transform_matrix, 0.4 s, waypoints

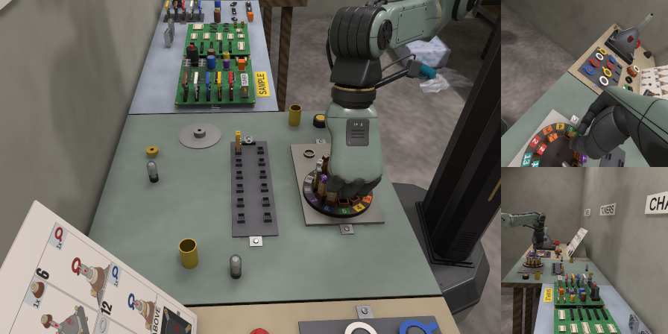R 342 451 88, 6 -31 -95, -14 94 -31, 0, tips 26 29 150, 26 50 139, 7 43 87, -13 42 77. Camera 454 967 572, 9 -74 -66, -99 -12 1
matrix: -0.988 -0.144 0.059 0.342 -0.155 0.939 -0.306 0.451 -0.011 -0.311 -0.950 0.088; gripper: 0.000; thumb: 0.026 0.029 0.150; index: 0.026 0.050 0.139; middle: 0.007 0.043 0.087; ring: -0.013 0.042 0.077

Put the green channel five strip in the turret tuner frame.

matrix: -0.988 -0.139 0.061 0.342 -0.151 0.940 -0.307 0.450 -0.015 -0.312 -0.950 0.087; thumb: 0.026 0.036 0.149; index: 0.027 0.045 0.135; ring: -0.013 0.041 0.077
